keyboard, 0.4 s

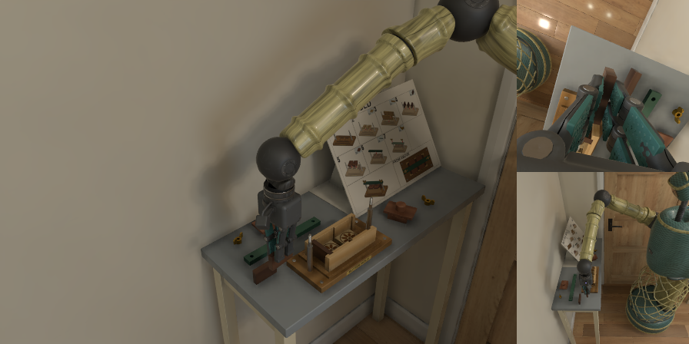R 12 672 748, -1 100 0, -69 -1 73, 11. Camera 805, -3 53 85, 100 6 0

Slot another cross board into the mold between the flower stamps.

> d44 r50 w33 q24 x11
